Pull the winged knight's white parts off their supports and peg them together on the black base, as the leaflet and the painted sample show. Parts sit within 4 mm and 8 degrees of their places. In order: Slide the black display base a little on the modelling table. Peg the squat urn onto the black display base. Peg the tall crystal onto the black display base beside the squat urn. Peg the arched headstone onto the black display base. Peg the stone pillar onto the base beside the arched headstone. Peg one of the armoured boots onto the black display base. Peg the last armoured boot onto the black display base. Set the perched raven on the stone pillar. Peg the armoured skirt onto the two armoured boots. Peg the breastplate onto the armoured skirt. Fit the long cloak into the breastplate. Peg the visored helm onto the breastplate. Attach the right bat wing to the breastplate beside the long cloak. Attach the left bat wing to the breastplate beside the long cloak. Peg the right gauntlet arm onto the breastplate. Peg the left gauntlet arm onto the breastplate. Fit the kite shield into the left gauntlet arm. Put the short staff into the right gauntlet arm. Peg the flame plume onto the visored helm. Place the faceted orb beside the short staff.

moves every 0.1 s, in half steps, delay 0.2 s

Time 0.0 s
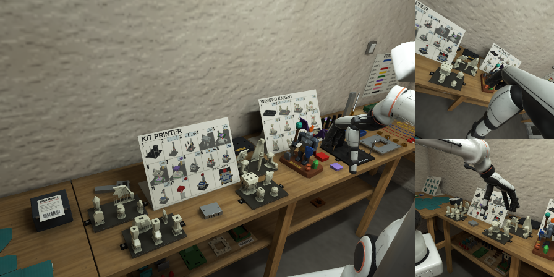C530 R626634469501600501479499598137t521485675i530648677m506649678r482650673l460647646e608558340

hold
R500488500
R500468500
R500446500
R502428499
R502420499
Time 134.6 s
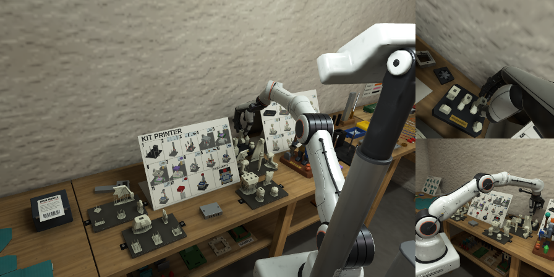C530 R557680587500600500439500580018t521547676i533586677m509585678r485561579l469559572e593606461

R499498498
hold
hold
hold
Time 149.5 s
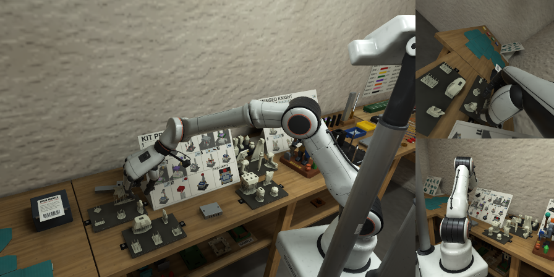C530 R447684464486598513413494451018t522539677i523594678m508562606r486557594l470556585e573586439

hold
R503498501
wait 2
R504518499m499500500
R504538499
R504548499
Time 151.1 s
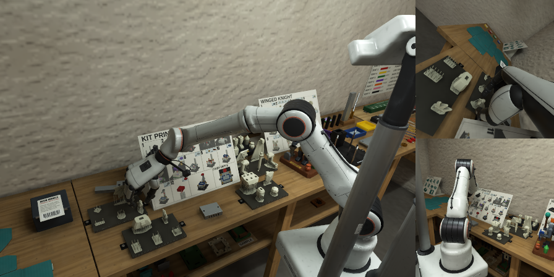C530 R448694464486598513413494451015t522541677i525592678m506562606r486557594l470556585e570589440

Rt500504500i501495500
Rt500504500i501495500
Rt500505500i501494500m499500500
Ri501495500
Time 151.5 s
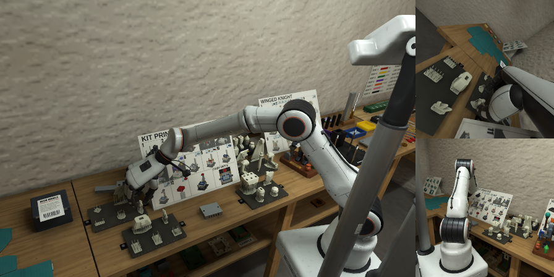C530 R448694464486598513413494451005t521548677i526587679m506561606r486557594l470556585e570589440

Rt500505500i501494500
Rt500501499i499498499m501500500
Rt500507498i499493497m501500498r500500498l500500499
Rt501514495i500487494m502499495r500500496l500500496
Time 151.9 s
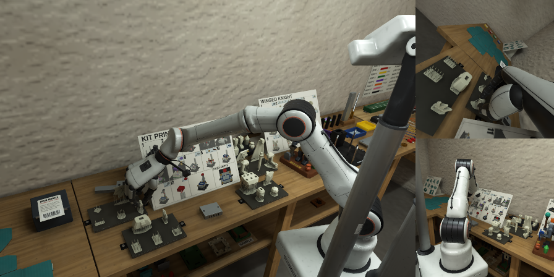C530 R448694464486598513413494451000t521551677i527583679m505561606r486557594l470556585e570589440

Rt502518494i501483494r500500496l501500496
Rm501500495r500500496l501501496
Rm501500495r500500496l501501496
Rt502516495i500484494m501500496r500501496
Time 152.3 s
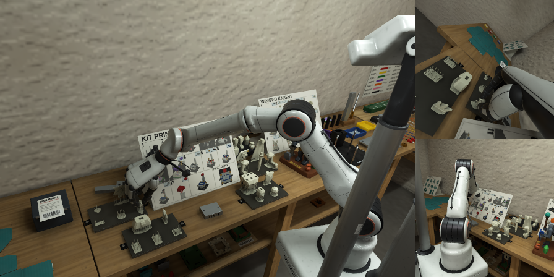C530 R448694464486598513413494451000t521552676i526582678m507561601r486557590l470556581e570589440

Rm501500496r500501496l500501497
Rm501500496r500501496l500501497
Ri501484494m501500496r500501496l500501497
R502490499m501501496r500501497l500501497
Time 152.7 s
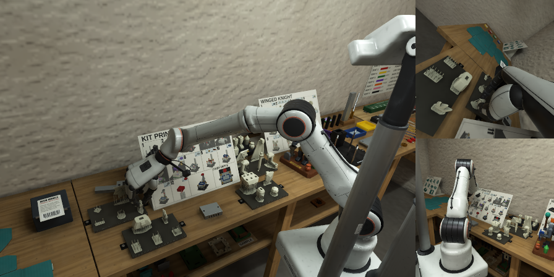C530 R448694464486598513413494451000t521552676i524581678m509561594r486558584l470558576e570589440

R502478499
R503462501m500502498r499502498l500501498
R502456499
R502454499
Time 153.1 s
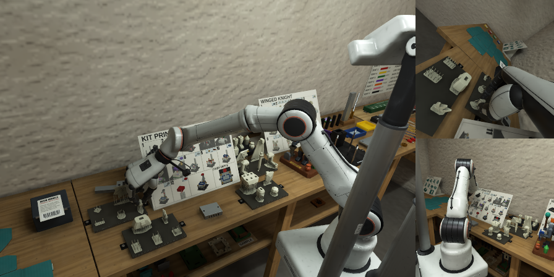C530 R448690464486598513413494451000t520552676i524581678m510563590r486559581l469559573e571587440

R501456497t502516494m500501499r500502499
R502472499
R502486499
hold
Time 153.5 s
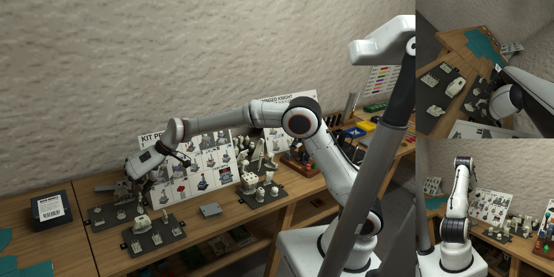C530 R448682464486598514413494451000t520552676i524581678m509564589r486561579l469560572e574585439

hold
hold
R523490500
R550480504
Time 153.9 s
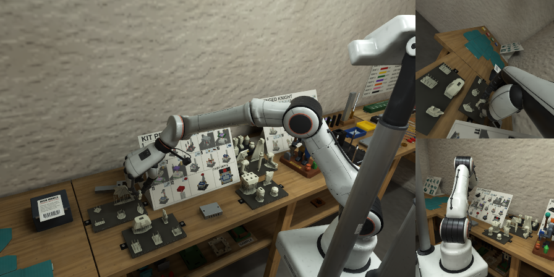C530 R448681464486598513413494451000t520552676i524581678m510564589r486561579l469560572e574585439

R577472508
R596474508
R606476508
R609478509
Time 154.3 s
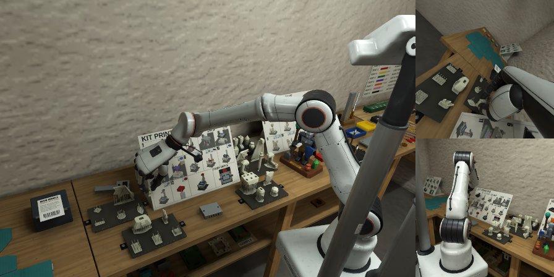C530 R465676466485598514413493451000t520552676i524581678m510564589r486561579l469560572e586577437

R610478513
R608476520
R603474528
R600470538
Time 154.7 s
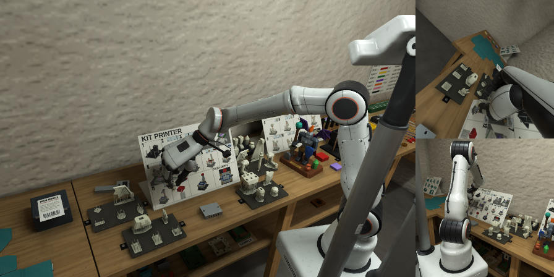C530 R485672469484598514413493451000t520552676i524581678m510564589r486561579l469560572e603569432

R594466546
R591464556t502516495
R585462562
R579460570
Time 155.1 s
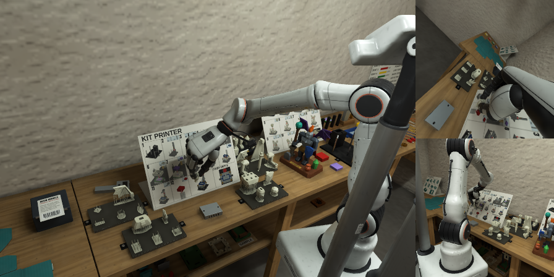C530 R508664480484598514413493451000t519552676i524581678m510564589r486561579l469560572e615565428

R572458575
R569458578
R568456581
R568458581499502498500
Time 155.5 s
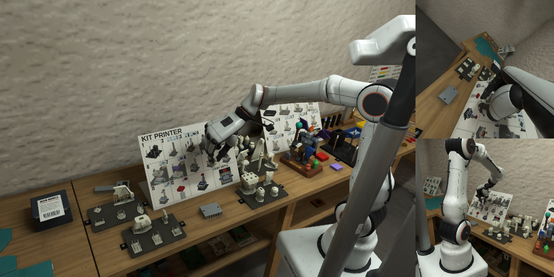C530 R521656494485598514413493451000t519552676i524581678m510564589r486561579l469560572e619565428

R562460582
R557460586
R549460593
R542462598
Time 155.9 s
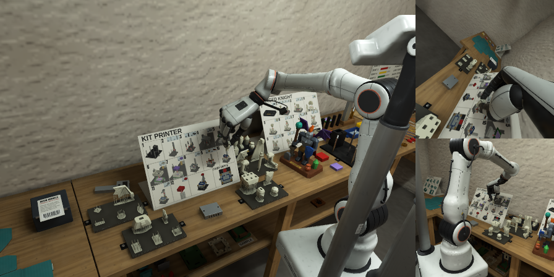C530 R534647511484598513413493451000t519552676i524581678m510564589r486561579l469560572e618566434

R532466601
R523470604
R513474607
R504478606
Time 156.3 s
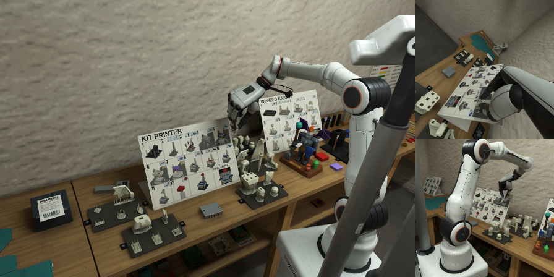C530 R542639536485598513413493451000t519552676i524581678m510564589r486561579l469560572e615571449

R497488604
R494496599
R494518595
R495544590503502501500
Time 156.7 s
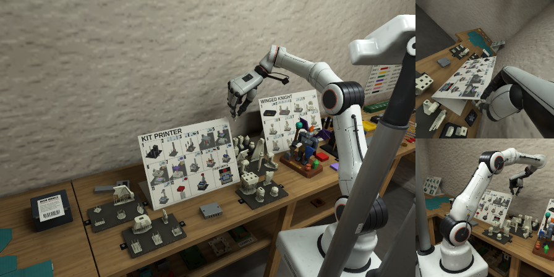C530 R541637558486598513413494451000t519552676i524581678m510564589r486561579l469560572e609584470

R497572571
R497592547
R498602526
R501606510
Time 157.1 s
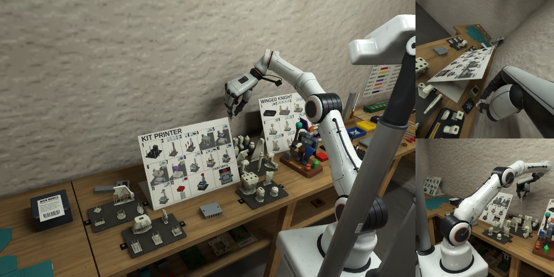C530 R540651570486598512413493452000t519552676i524581678m510564589r486561579l469560572e606599485

R503596503
R502582499
R502560499
R501540497t501516495
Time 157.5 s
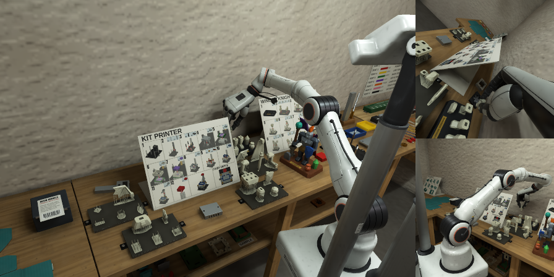C530 R540673572486598513413494452000t519552676i524581678m510564589r486561579l469560572e606601486

R501518497
R501506497
hold
hold
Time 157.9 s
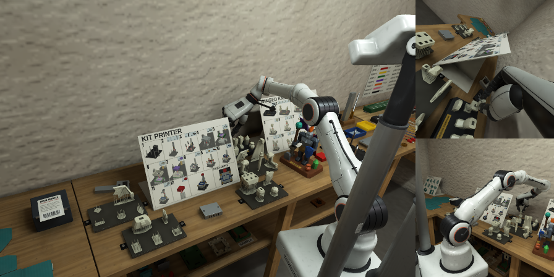C530 R540678572486598514413494452000t517553676i524581678m510564589r486561579l469560572e606601486

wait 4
R503500497497510503500t504515495
R503504497493520504500
hold
R502498499501506502500
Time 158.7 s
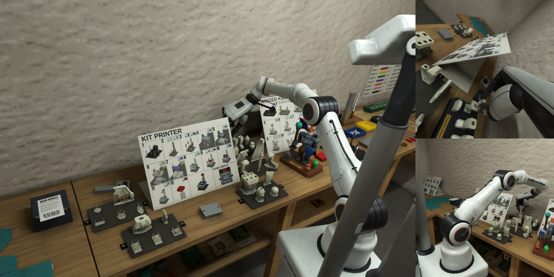C530 R540678572485598512409491458000t518553676i524581678m510564589r486561579l469560572e607599485

hold
R501498497500500500500
hold
hold
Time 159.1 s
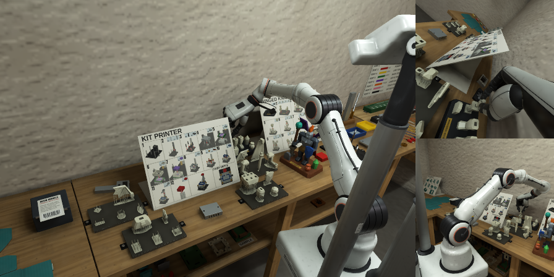C530 R540678572485598512408490461000t518553676i524581678m510564589r486561579l469560572e607598484

R502498499500496500500
R502500499500494500500
R502502499
R502500499
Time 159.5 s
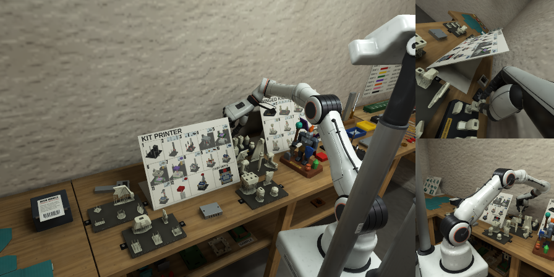C530 R540678572485598512409491459000t518553676i524581678m510564589r486561579l469560572e607600485

R502500499
hold
R501500497
R503500497
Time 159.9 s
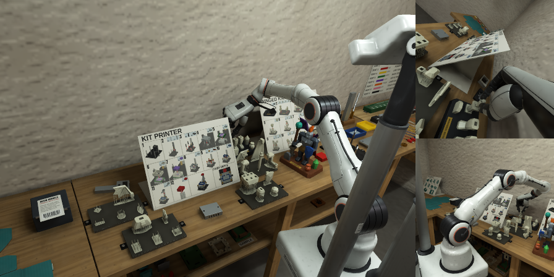C530 R540679572485598511410491458000t518553676i524581678m510564589r486561579l469560572e607600486

R501500497
R502500499
R502502499
hold
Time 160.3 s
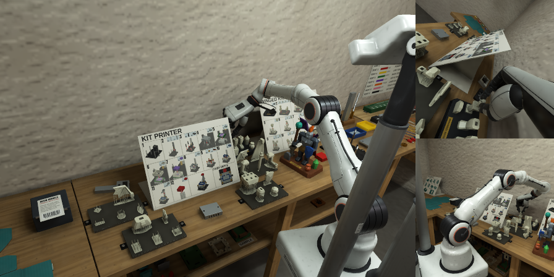C530 R540680572484598511410491458000t518553676i524581678m510564589r486561579l469560572e607600486

R501504497
hold
R501500497
hold
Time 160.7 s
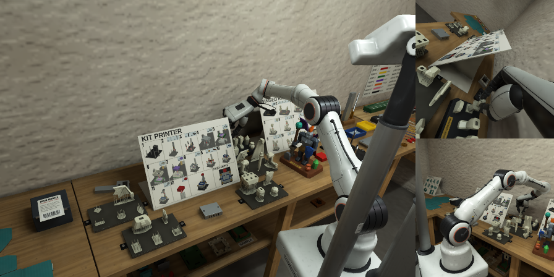C530 R540680572484598511410491458000t518553676i524581678m510564589r486561579l469560572e607600486

hold
R502502499
R501508497
R501510497
R501508497
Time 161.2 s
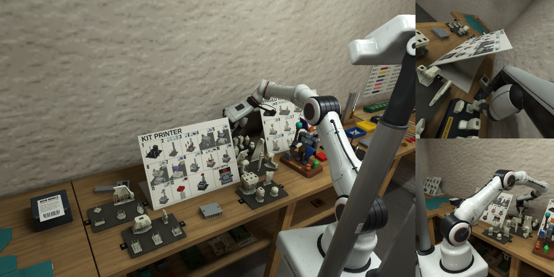C530 R540681572484598511410491458000t518553676i524581678m510564589r486561579l469560572e607600486

R504504499t505516495
hold
hold
R501504497
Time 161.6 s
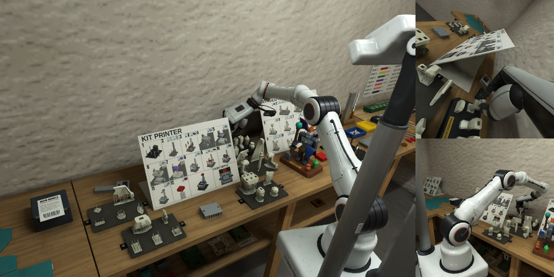C530 R540682572484598512410490458000t518553676i524581678m510564589r486561579l469560572e607601486

Rt503512496i501488496
R501500497t501504499i500496499
R503498497t500499500i500501500
Ri500501500
Rt500499500i500502500
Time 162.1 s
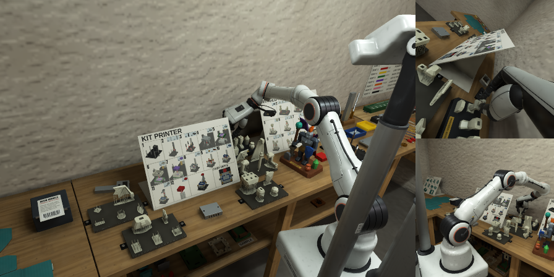C530 R540682572484598511410490458000t517551676i523582678m510564589r486561579l469560572e607600486

R502498499t501498500i500502500
Rt502493500i500506500m500499502r500499502l500499502
Rt503487500i499512500m500501505
Rm499500507r500497508l501497507
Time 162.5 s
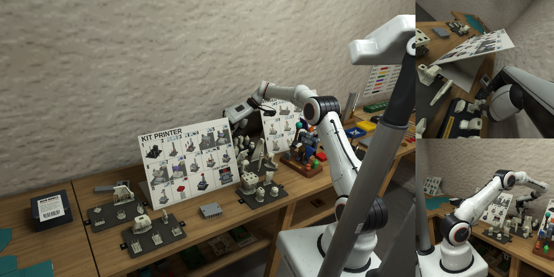C530 R540682572485598511410491458005t518548676i523585678m510564590r486561580l469559572e607601486

Ri499506500m500496508r500498505l501498504
Rt501498500i499502500m500498509r500496506l501498507
Rt501499501m500499507r500497505l501499506
Rm499500503l501499506
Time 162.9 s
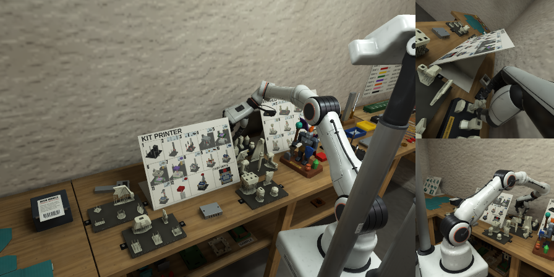C530 R540682572485598511410491458020t520537676i522596678m509561601r486556588l469556580e607601486

R501494497m499500503r500500503
R501478497r500501502
R501460497
R502446499r500501502
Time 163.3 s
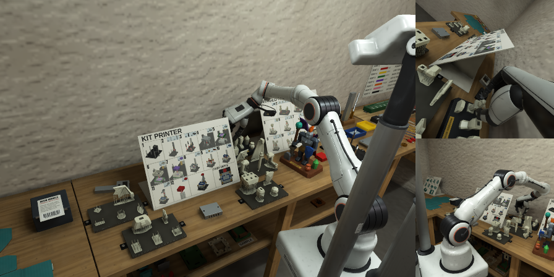C530 R540681572485598511410491458021t521537677i522596678m509561605r486556592l470555585e607600486

R502446499
R504466499
hold
R501500497
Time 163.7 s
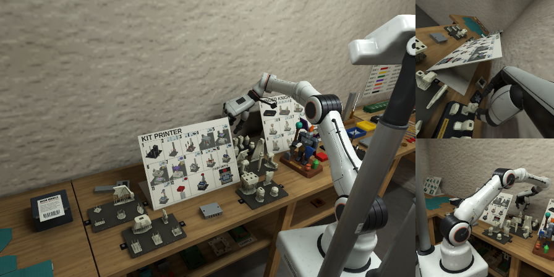C530 R540671572484598512410491458021t521537677i522596678m509561605r486557594l470555585e607598484

hold
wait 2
Rt500499500i500502501m500500502
Rt500488502i500515503m499502517
Rt500470503i505533503m498514545
